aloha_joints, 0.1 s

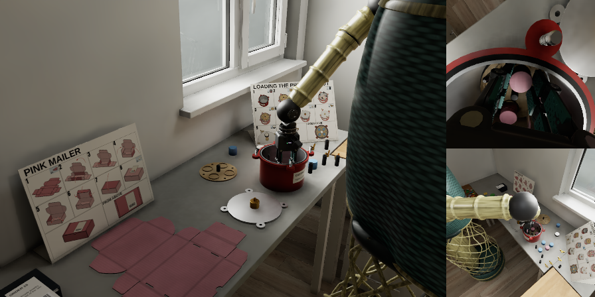R joints 103 29 35 108 -88 -41 -83, 636 -160 83, -6 2 -100, 45 90 -1, 33. Torso joints 838. Base. Camera -343 756 810, 76 -49 -44, -54 -84 0
[1.797, 0.502, 0.613, 1.878, -1.532, -0.708, -1.450, 0.30, 0.838, 0.000, 0.000, 0.000]

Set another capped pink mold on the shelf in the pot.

[1.777, 0.489, 0.603, 1.863, -1.551, -0.686, -1.436, 0.27, 0.838, 0.000, 0.000, 0.000]
